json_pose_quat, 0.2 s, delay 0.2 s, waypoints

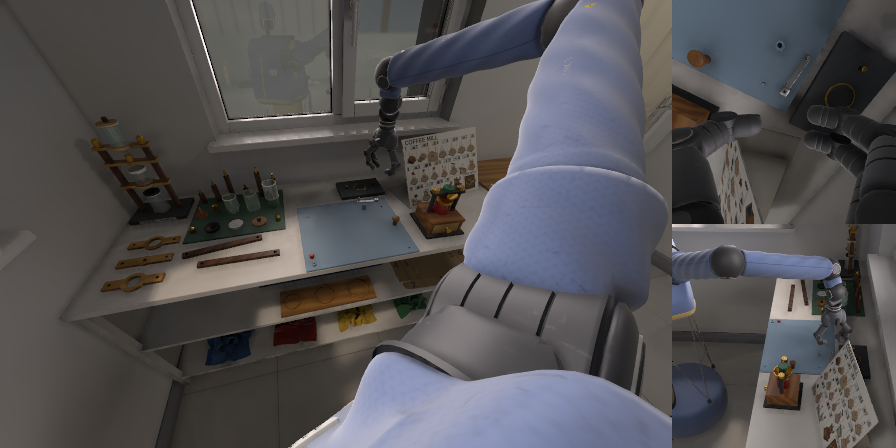R 654 -766 167, 0 0 -100, 100 -7 0, 46, tips 0 -35 159, 15 33 160, -15 34 160. Base. Camera 119 -63 628, 57 -48 -66, -65 -76 0
{"arm": {"position": [0.654, -0.766, 0.167], "rotation": [0.001, -0.730, -0.683, 0.000], "gripper": 0.046, "thumb": [0.000, -0.035, 0.159], "index": [0.015, 0.033, 0.160], "middle": [-0.015, 0.034, 0.160]}, "base": [0.000, 0.000, 0.000]}

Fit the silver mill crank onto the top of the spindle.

{"arm": {"position": [0.654, -0.766, 0.117], "rotation": [0.001, -0.823, -0.569, -0.003]}}
